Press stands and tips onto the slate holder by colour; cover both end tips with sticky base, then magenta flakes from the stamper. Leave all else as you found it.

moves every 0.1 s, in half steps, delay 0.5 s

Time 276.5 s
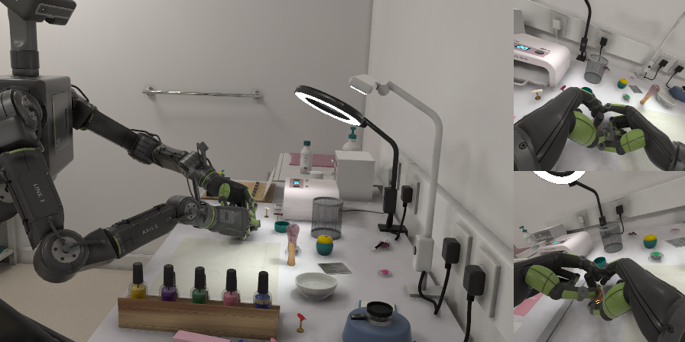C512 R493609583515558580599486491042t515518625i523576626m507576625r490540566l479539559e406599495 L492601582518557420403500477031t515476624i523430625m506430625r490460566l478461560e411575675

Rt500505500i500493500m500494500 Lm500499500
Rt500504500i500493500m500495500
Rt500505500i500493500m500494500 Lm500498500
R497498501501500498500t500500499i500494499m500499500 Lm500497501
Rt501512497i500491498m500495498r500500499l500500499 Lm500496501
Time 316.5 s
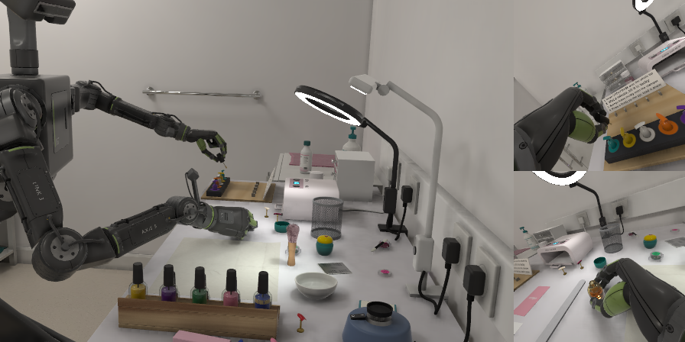C512 R492609583516557580599485491024t514528624i523567626m506566625r490543556l478542551e406598494 L471586710556583499417556494009t514465624i523440626m506442625r490457556l478459551e353536712

L490500506
L493500505t503491497i499510496
L493512501t503490497
L496504498t503489496i498511496
Rt503529489 Lt503487495i497511496m500502499
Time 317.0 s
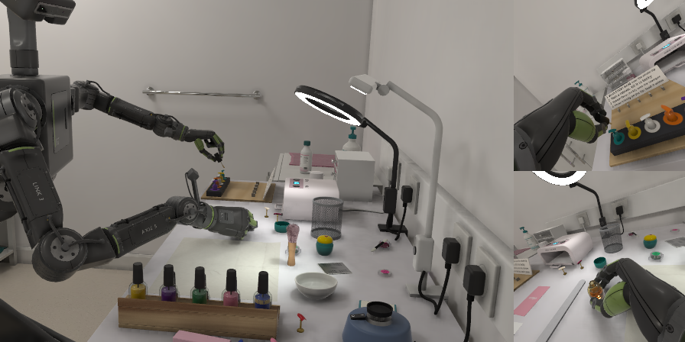C512 R493609583516557580599485491024t514528624i523567626m506566625r490543556l478542551e406599494 L469587714556583498417556495009t515465624i523440626m506442625r490457556l478459551e351536712

Lt503486495i497512496m500503499
Lt504484494i497513495
Lt504482493i497514494m500505498
hold
hold
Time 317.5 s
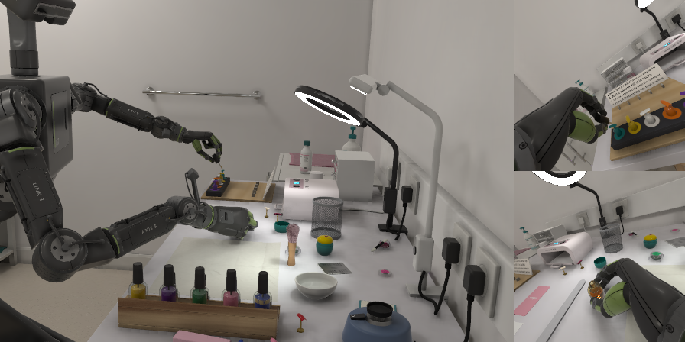C512 R492609583516557580599485491024t513528624i523567625m506566625r490543556l478542551e406598494 L467588715556583499417556495009t515465624i524441625m506442625r490457556l478459551e349538712

Lt504481493i498515494
Lt504483494i498515495
L502498496t503488496i499512496m500502499
hold
Lt503489497m500501500
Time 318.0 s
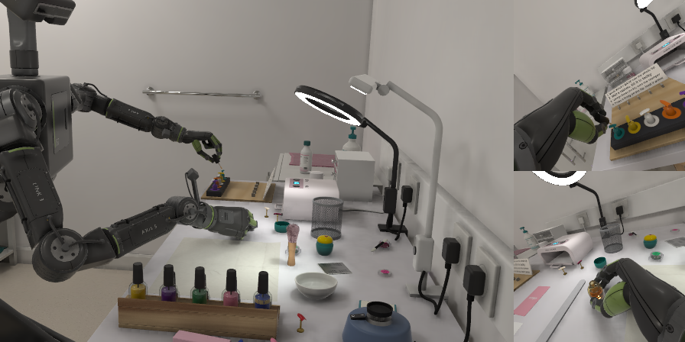C512 R492609583516557580599485491024t514528624i523567625m506566625r490543556l478542551e406598494 L467588715556583499417556495008t515464623i523440625m506442625r490457556l478459551e349538712

Lt503490497
Li497511496
L499496497
Rt504529489m500488495 Li498510496
hold
